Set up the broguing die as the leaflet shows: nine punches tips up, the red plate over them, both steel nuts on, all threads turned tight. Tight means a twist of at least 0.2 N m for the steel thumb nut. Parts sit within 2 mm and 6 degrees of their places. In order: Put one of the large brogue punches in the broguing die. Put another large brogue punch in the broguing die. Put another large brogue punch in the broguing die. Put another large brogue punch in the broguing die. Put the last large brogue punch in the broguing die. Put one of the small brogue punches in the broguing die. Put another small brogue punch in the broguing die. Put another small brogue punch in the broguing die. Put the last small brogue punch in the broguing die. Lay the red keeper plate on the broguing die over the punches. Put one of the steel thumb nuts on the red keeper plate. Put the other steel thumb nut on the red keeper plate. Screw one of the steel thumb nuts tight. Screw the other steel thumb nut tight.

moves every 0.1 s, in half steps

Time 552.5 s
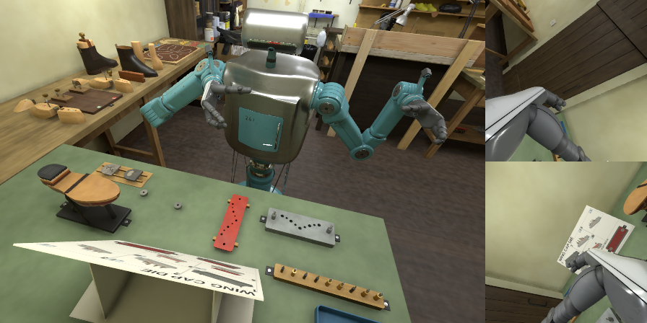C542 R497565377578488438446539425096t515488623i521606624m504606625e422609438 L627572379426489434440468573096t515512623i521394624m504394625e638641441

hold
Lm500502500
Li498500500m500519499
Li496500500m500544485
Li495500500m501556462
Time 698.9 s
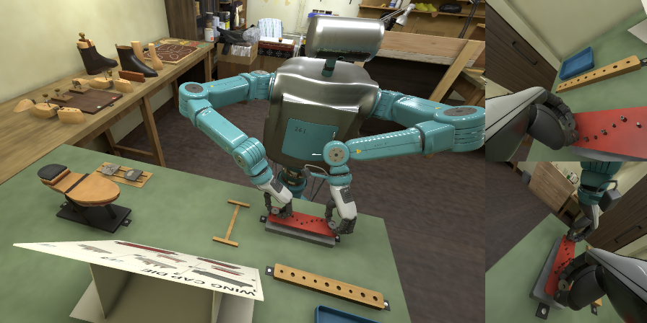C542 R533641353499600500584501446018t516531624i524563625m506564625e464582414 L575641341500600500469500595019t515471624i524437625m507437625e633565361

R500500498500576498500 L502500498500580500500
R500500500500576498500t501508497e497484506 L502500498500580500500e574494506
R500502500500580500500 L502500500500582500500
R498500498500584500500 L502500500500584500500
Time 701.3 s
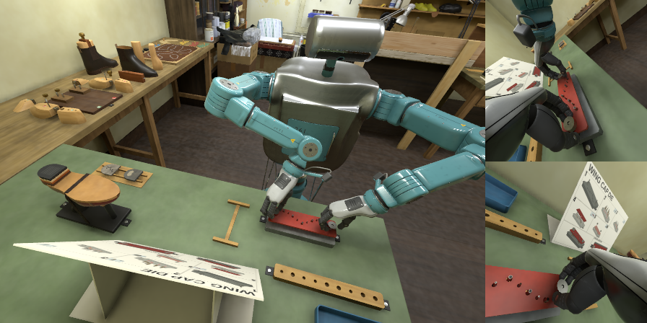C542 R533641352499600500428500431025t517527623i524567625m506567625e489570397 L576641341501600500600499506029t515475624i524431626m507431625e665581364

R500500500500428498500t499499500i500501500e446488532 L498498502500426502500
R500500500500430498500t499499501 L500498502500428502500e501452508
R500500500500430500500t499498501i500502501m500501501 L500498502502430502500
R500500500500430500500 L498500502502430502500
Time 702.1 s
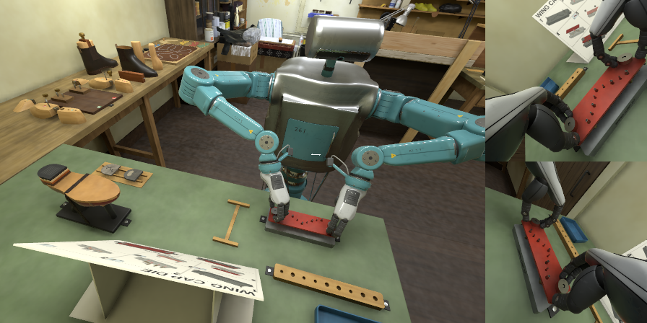C542 R532641353499600500535501406029t515525624i524569626m507569626e467569413 L575641341500600500534500594029t515475624i524431626m507431625e657572362

R500500500500426498500 L500498498500426500500
R500500498500432498500 L500500500500430500500e437498489
R498500498500434500500 L500500502500432500500
R500500498500434500500e491558495 L500500500500434500500
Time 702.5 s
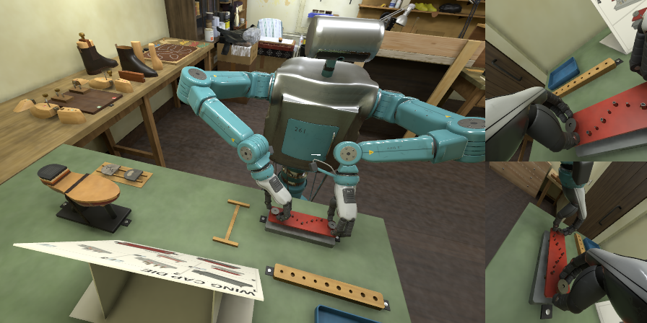C542 R533641352500600500575501434029t515525624i524569626m507569626e465570415 L576641341499600500484500599029t515475624i524431626m507431625e644571360

R500500500500432500500i500498500m500499500e491580493 L500502500500434498500t500499500i500501500m500501500
R498500500500422500500t500505500i500494500m500494500e506590481 L498502500500424498500t500495500i500506500m500505500
R500500500500404500500 L500500500500408500500e421496505
R500502500500390500500i500495500m500495500 L500500500500394500500t500495500i500506500m500505500
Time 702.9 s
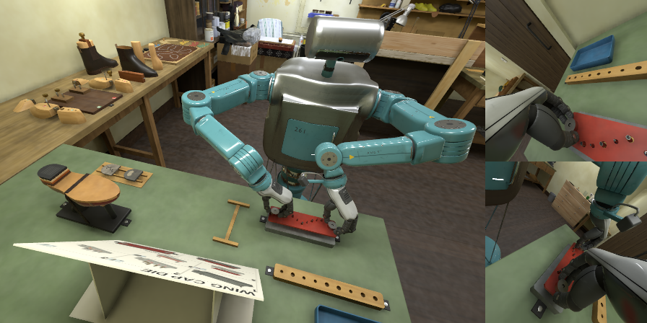C542 R532641352500600501599500489021t515529624i524565626m506565626e467587411 L576641341500600500431500572023t514473625i524436626m507435625e630573360

R502500502498386500500t500500499i500498499m500498499 L500498498498386500500t501498500i500501500m500501500
Rt500504499i500497499m500497498 L500500500500434500500t502494498i499501499m500501499
R500502500500522500500t500508498i499496499m500496498 L500502498500524500500t502490497i499503498m499502498
R498500500500586502500t499509498i499496499m500497499 L502500500500588500500i499503499
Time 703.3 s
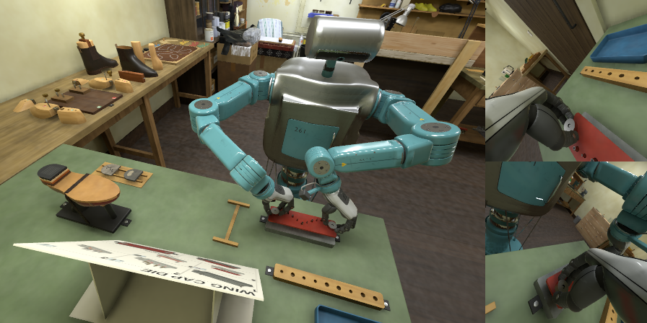C542 R533641352500600500600500509019t515529624i524562625m507563625e473590405 L575641341500600500418500557019t515471624i523437625m506437624e622575360

R498500502500604502500t499507498i499497499m500498499e437472557 L502498500500604500500e567470495
R500500498500600500500i500496499m500496499 L502500498500602500500t500491498
R500500498498592500500t502507498m499495498 L502500498500592500500t499491498i500504499m500503500
R498500500498582500500t502508498e481454524 L502500498500584500500e572486504
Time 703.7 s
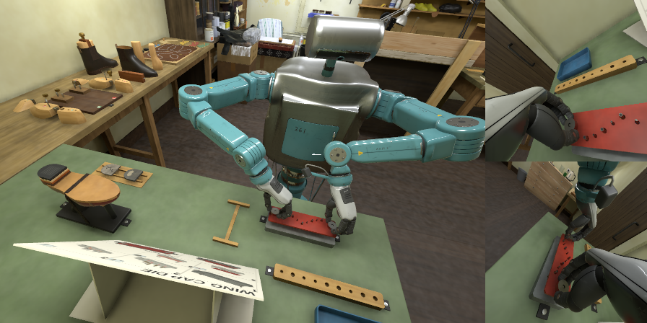C542 R533641352499600500582501443018t515530624i524562625m506564625e463584415 L575641341500600500472500596019t516471624i524437625m506437624e636571360

R498500500500578500500 L502500498500580500500t498491498
R500500500500580500500i499495498e500484502 L502500500500582500500
R500500500500582500500 L502500500500584500500
R498500500500588500500 L502500500500590500500e579500517
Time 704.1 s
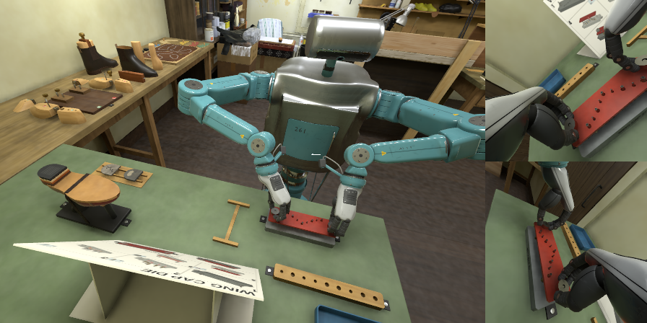C542 R533641353500600501538501408018t515530624i524562625m506564625e463579415 L575641341501600500530499595018t516470624i524437625m506437625e651570361

R498500500500598500500 L502500500500598502500t498491498
R498500500498600500500 L504500500500600500500
R498500500498588500500e552500451 L504502500500590500500
R498498500500576500500 L502500500500578502500e523492511
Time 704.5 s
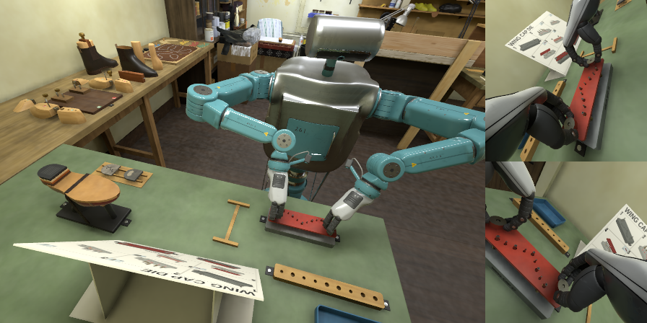C542 R533641352501600500474500403018t516530624i524562625m506564625e471580407 L575641341501600500582499557018t515469624i524436625m506436625e663570365

R498498500502570500500t500504499i499497499m500497499 L502500500500572502500t497493498i499506498m500504498
R498500500502568502500t499506499i499496499 L500500498500570500500
R500500500500568502500t499505499 L500500498500568500500e511556493
R500500502500568502500i499497499 L500500498500570502500e503580488
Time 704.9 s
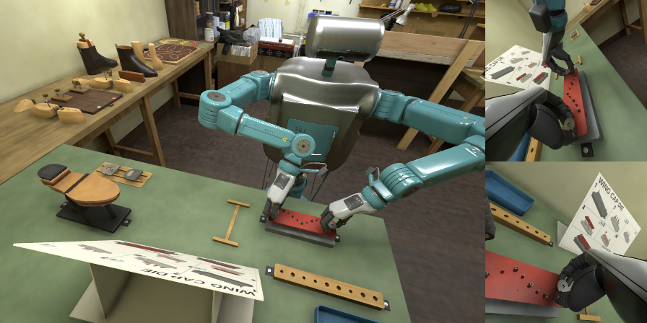C542 R533641352500600500431500428019t515529624i524562625m506564625e482581399 L575641341501600500599499512018t514469624i524437625m506436625e665574365

R500500502500576500500e562484469 L502500498500578502500e489592487
R498500502502594500500e578464468 L502500498500596500500
R498500502502610500500t500503500i499498500m500499500e590452472 L502500498500612500500t500496499i499502499m500502499
R498500502500616502500t500501500i500499500m500499500e589460478 L500500500500618502500t501500500i500501500m500501500
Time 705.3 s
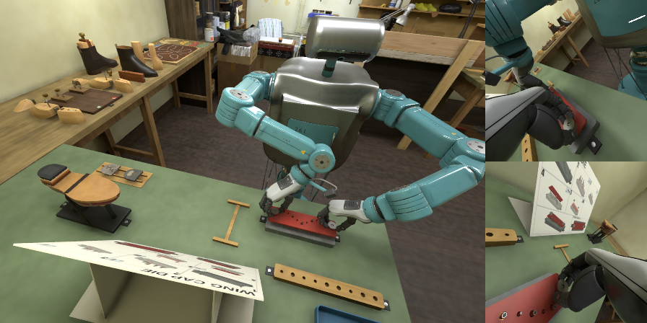C542 R533641352500600501401501489020t515528624i524562625m506564625e497575393 L575641341501600500583500444018t513469624i524436625m506435625e657588361

R500500502500574502500t500499500i500501500m500501500 L500500500500576502500t500501500i500499500m500499500
R500500500500486500500t500499500i500502500m500502500 L500500500500486500500t500502500i500499500m500499500
R500500500500416498500t501498500i500503500m500503500 L502500500498416498500t499502500i500498500m500498500
R500498502498390500500t500498500i500503500m500504500 L502498500498390500500t499503500i500497500m500498500
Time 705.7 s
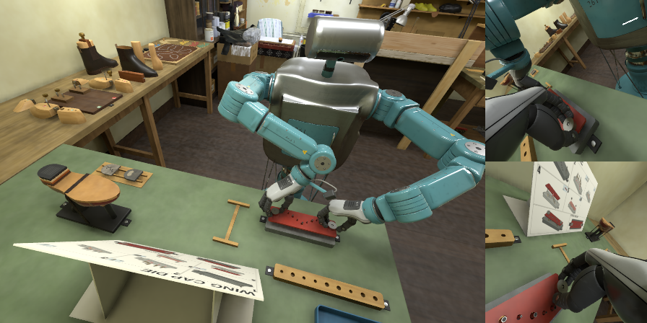C542 R533641352500600500404500473024t515526625i524565625m506566625e499571393 L576641341501600500591499459023t514472624i525434625m506433625e656589361

R500498500498394500500t500498499e434472531 L500500500500394502500m500498500e570452524
R500500500500410500500t500499500i500503500 L498500500500410502500t500502500i500498500e540428519
R500500500500424500500m500501500 L500498502500424502500t500502500i500499500m500500499e517424514
R500500500500430500500 L500498502500428502500t501502500m501500500
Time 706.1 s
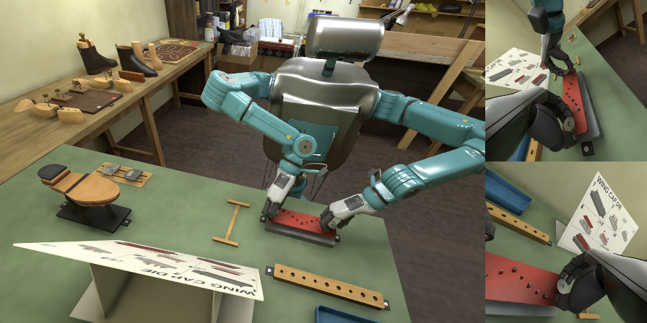C542 R533641352500600500439500421028t515525624i524568625m506568625e487567399 L576641341501600500598499520027t513474624i525432625m506432625e666577364

R500500500500430498500 L500500502500430502500
R500500500500430498500e443496538 L500500502502430502500i499500500
R500500500500430500500 L500500500502428500500t501500500
R500500500500420500500 L498498498500416500500
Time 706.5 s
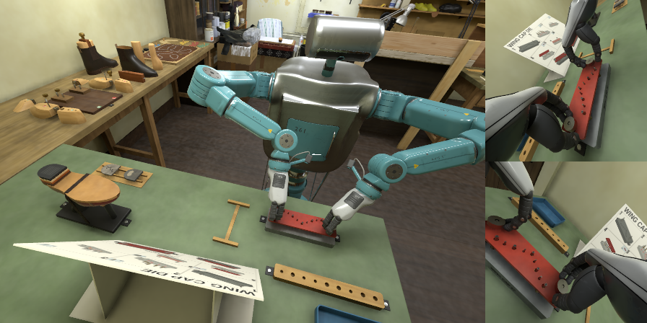C542 R533641352500600500486500401028t515525624i524568625m506568625e476566407 L576641341501600501575499566028t514475624i524432625m507432625e664571365

R500502500502404500500e445504546 L498500498498402500500e446498482
R498500500502406500500 L496498498498404502500
R498498500500420498500e475492527 L498496500498418502500
R500500500500432498500 L500500500500430500500
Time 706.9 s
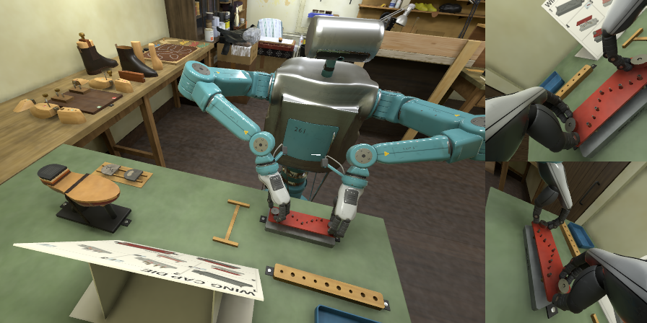C542 R533641353500600501547501412028t515525624i524568625m506568625e467566414 L576641341500600500521500598028t515475624i524432625m507432625e653571362

R500500498500436498500 L500500500500434500500
R500500498498436500500e486536502 L500500500500436500500e438498493
R500500498498434500500e480570500 L500500500500436500500
R498500500500434500500e484584496 L500500500500436500500
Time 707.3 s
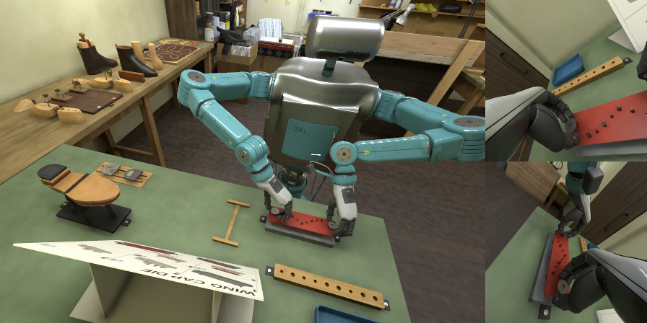C542 R533641352500600500581500442028t515525624i524568625m506568625e465573415 L576641341500600500475500597028t515475624i524432625m507432625e641571360

R500500500500426500500t500506500i500495500m500495500e502590484 L500502500500428500500t500495500i500504500m500505500
R500500500500410500500 L500502500500412500500e427508502
R500502500500394500500 L500500500500396500500i500504500m500505500e419504507
R502500500500386500500t500501500i499500500m501500500 L500500498500388500500t501500500m500501500e420502511
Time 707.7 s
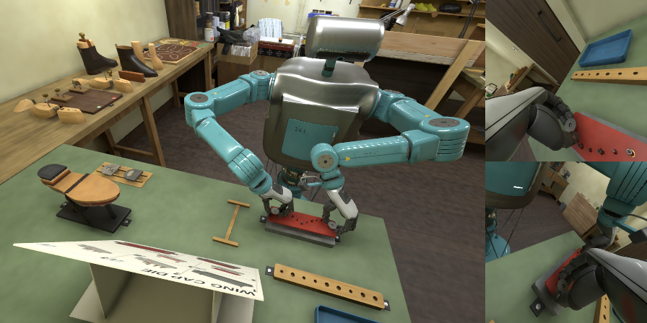C542 R532641352500600500600500505020t515529625i524564625m506565625e469587409 L576641341500600500420500560022t514473625i524436625m507437625e626572360

R502500502500400500500t500504498i499498499m500499499 L500500498500402500500t502496499m500501500e438502511
R502500500500442500500t500508497i499497499m500497498 L500500500500444500500t502492498i500502499m499502499
R500500500t500510497i499496499m500496498 Lt502489497i500503499m499503498
hold
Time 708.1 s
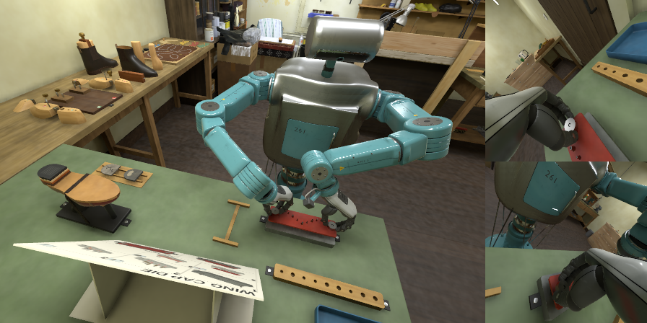C542 R532641353501600501592499540018t517530624i523563625m506564624e479590401 L575641341500600500404500528018t514471624i524437625m506438624e618573362

Lt502490498i499503499m500503499
R502498498498504500500t499511497i500497499m500496499 L502498496500504500500t502489497i499504499
R502500498498538502500t500517495i500493498m499493498 L502498496500538500500t503482495i499508498m500507498
R500500500500582502500t500520493i499492497m499492497 L502500496500584500500t503478493i499509497m500508497
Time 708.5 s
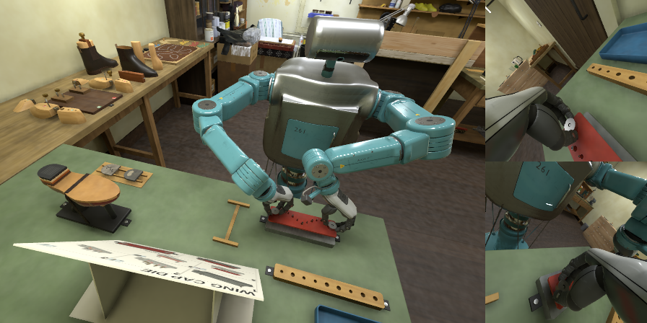C542 R532641352499600500597501522017t516531624i524562625m506563625e476589403 L575641341500600500411500545017t514470624i524437625m506439624e619572362

R500498500500606500500m499491497 L502500498498608500500t503479493e563464497
R500500498498608500500t501516495i499494498m500492497 L502498496498610500500t502481494m500506498
R500500498498598500500t501517495i499493498e459450544 L502498496500602500500t502482494i499508498m500505498
R500500498500586500500 L500500498500590500500t501483495i499507498m500504498
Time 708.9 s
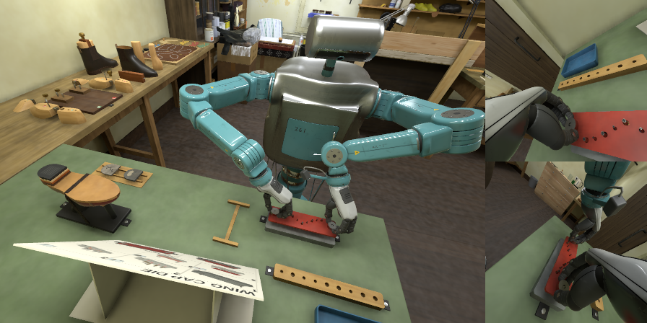C542 R533641353499600500587501451016t516531624i524562624m506564625e464583414 L576641341500600500464500593016t516470624i524437625m506440624e632566361

R498500498500578498500t501516495 L500498498500582500500t500484495e568488504
R498500498500578498500t501515495i499494498e497474508 L500498498500580500500t500486496i499506498m500503499
R500500500500578500500t501514496i499495499m499493498e498510500 L500498498500582500500t499486496e573494510
R498500498500580500500t501513496e503542490 L500500500500582500500t498486496m500502499
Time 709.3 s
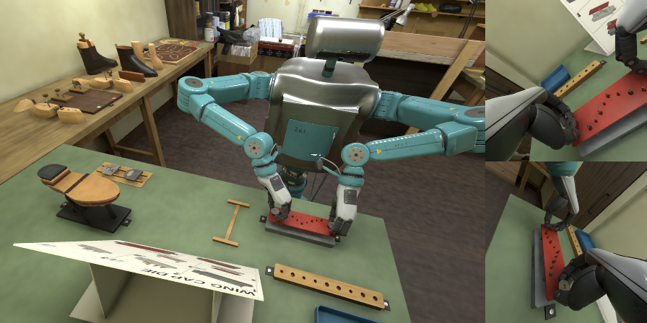C542 R533641353499600500549501413017t516532624i524562625m506564625e463578416 L576641341500600500518500598017t518470624i524436625m506441624e646565362

R498500498500588500500e514552479 L498498500500590500500t496486496m500501500
R498500498500598500500t501512496m500493497 L498500502500600502500
R498500498500596500500t501517494i498491497m500490496 L500500502500600502500t495480493i498512497m500505498
R496500498498582500500t502527489i498486495m500485493 L500500502500584502500t496470487i497517494m500510495e528480517
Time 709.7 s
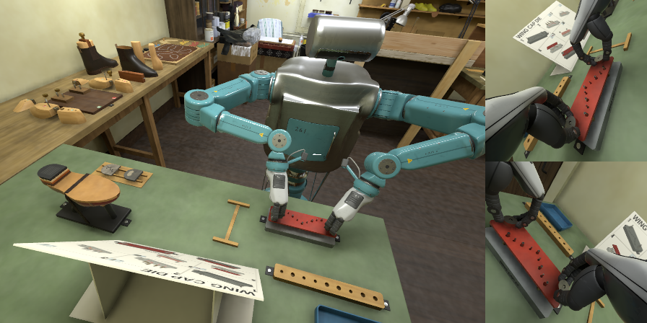C542 R533641352500600500485500401016t516532624i524562625m506564625e469585409 L576641341500600500575499566015t520468624i524434625m505441624e661565365

R496498500500568500500i498487495 L498500504500568500500t495470487i497519493
R496498500500562500500t502521493i498491497m499489496 L495500506500562500500i497521493
R496498502500560502500t502524491i498490497m499488495e546498467 L493498505500562500500t500474489m500506497e515536494
R496498502500562502500t503527489i498490496m499487494 L493498507500564500500t499475490m500504499e520576486
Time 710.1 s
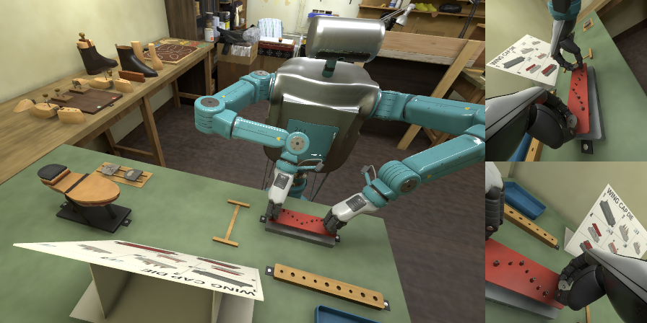C542 R533641352500600500444500417016t516531624i524561625m506563625e478587402 L576641339500600499596500529006t510462622i522435626m506447621e663565366

R496500502502564500500t503529488i498488496m499486494e552490470 L495500511502568500500t501477491e516590486
R496500504502568500500e554472470 L496500514502572500500t506485495i500515495m501498502e502588486
R496500504502584500500t504528489e568452467 L500502516502588498500t509490497i501512497m500501500e476588483
R495500506502604502500t505527489e584442469 L504502519502606496500t508496500i501509498m500500499
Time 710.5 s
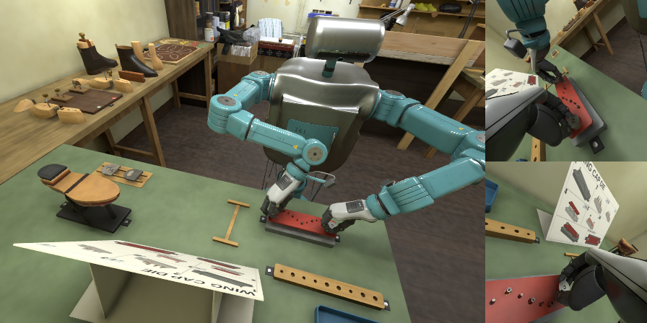C542 R533641352501600500409501458015t513531624i524559624m506564625e490581395 L575641338499600498597501474001t510457621i522435626m506446623e663583363

R495500508502616502500t506526490i498491497e589442476 L504502521502618496500t507499500i500509498m500499500
R495498508502614502500t507525491m500486495e586450483 L506502521502616496500t506501501i500510498m500498501
R497498506500576500500t509524491i498492497m500488495e553472492 L506502517502580496500t507500500i500508498m500496502
R497498506500532500500t511523492 L510502515502536496500t505500500i500508498m501494503
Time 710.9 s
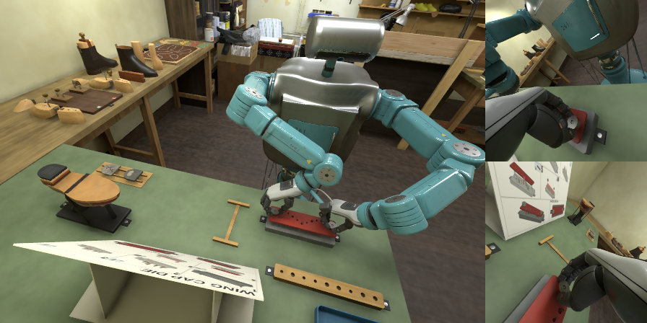C542 R533641351500600499402500520015t509532624i525559624m507563625e506572391 L574640340498600499562500422011t510465623i524433627m506446623e646588359

Rt514521493i498494498m499489495 Li500507498
R499498508t515520494 L511504511
Rt515519494i497495498m499490496 Lt505492498i499507498m500497501
Rt508511498i498497499m500494498 Lt503495499i499504499m500498500
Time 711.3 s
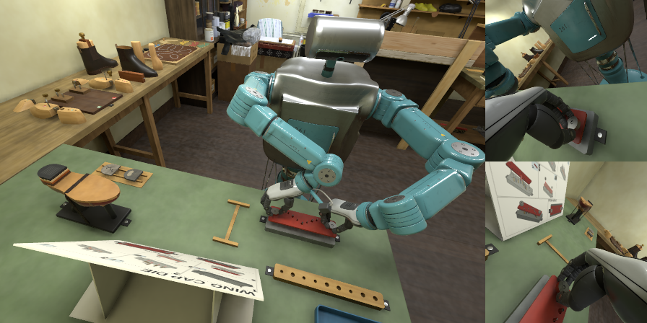C542 R533641352500600500402500521015t510531624i525560625m506563625e506572391 L574641340498600499561501421011t511466623i524434626m506445623e645588359

Rt499502500i500499500m500499500 Lt500499500i499500500m500499500
Rt498500500i500500499m500501500 Lt500501500i500499500
Rt499500499i500500499m500503500 Lt500502500i500498500m500498501
Rt499500499i500501499m500504500 Lt501502500i500497500m500497501
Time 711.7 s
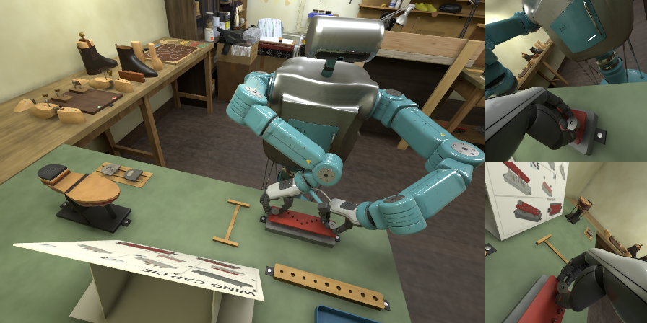C542 R532641352500600500402500522020t509528624i525562624m506565625e506572391 L574641340498600499561500421014t510468623i524432626m505446622e645588359

Rt499499499i500502500m500504500 Lt501503500i500497500m501495501
Rt502495499i500506500m500504500 Lt502506501i500496500m501487502
Rt505495500i499507501 Lt503506500i500499499m501483502
Rt505497501i499505501 Lt503504501i500501499m502482503
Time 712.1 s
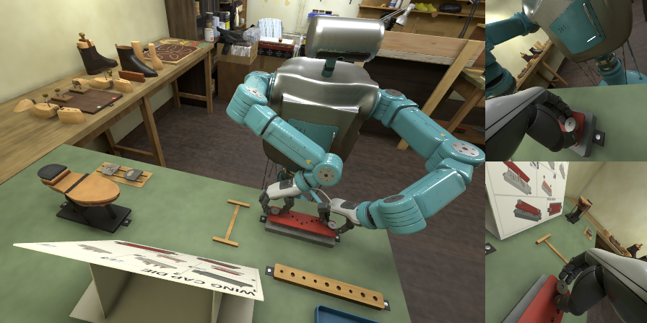C542 R533641353500600500402500522029t512524624i525568625m506569625e506572391 L575641341499600500561500420028t513474624i524429626m506433624e645588359

Rt504500501
R498502498500480500500 L500502500500480498500m501500501
R498502498500436500500e475474511 L500502500500436498500t501501500i500501500m500503500
R500498500500402500500 L502500500500402500500m499504500
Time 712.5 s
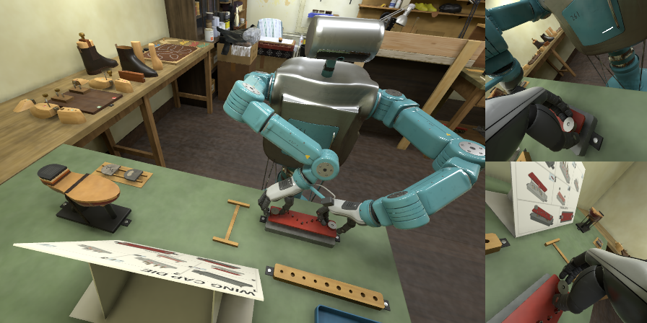C542 R532641352500600500400500492029t515524624i524569625m506569625e504570392 L576641341501600500581499441030t514475624i524431625m507430625e651588359

R502498502500390500500 L502498500500388500500
R500500502500396500500e434472531 L500498500500394500500e570454524
R500500500500410498500 L498498502500410502500
R500500500500422500500 L500498502500422502500
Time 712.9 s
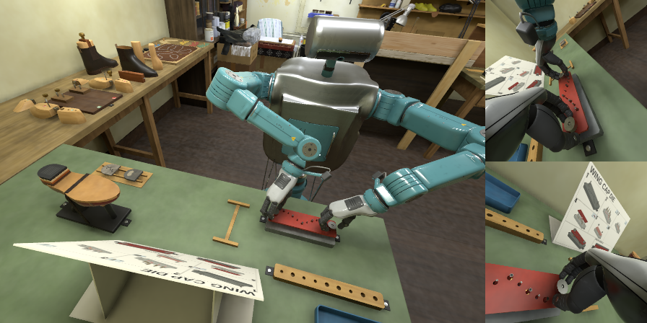C542 R533641352500600500430500429029t515525624i524569625m506569625e491564398 L576641341501600499600499508029t515475624i524431625m506431625e665580364

R500500500500428500500e446488530 L500500502502426502500
R498500500500428500500 L500500502502426502500e506486505
R498498500500426498500 L500500502500426500500e502522498
R500500500500424498500 L498500498500422500500e493548491
